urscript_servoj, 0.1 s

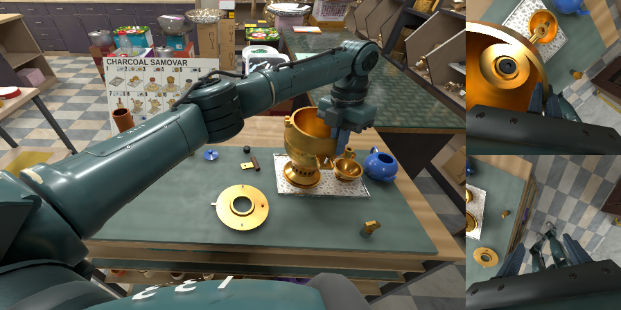R joints 135 70 -113 124 113 -98 88, 336 -288 311, -1 0 -100, -57 -82 0, 72. L joints 84 -7 -72 38 82 -94 8, 567 -51 189, -9 -17 -98, -59 -79 19, 6. Torso joints 483. Base. Head 23 44. Camera 105 32 545, 66 28 -70, 39 -92 0
servoj([2.3539, 1.2183, -1.9722, 2.1682, 1.9784, -1.7123, 1.5277]) # right
rq_move(89) # right
servoj([1.4694, -0.1208, -1.2506, 0.6661, 1.4312, -1.6453, 0.1327]) # left
rq_move(240) # left
set_torso([0.483])
set_base([0.000, 0.000, 0.0000])
set_head([0.4057, 0.7687])

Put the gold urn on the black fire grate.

servoj([2.3541, 1.2190, -1.9720, 2.1694, 1.9785, -1.7125, 1.5284]) # right
servoj([1.4673, -0.1216, -1.2501, 0.6638, 1.4293, -1.6438, 0.1307]) # left
rq_move(147) # left
set_base([0.000, 0.000, -0.0004])
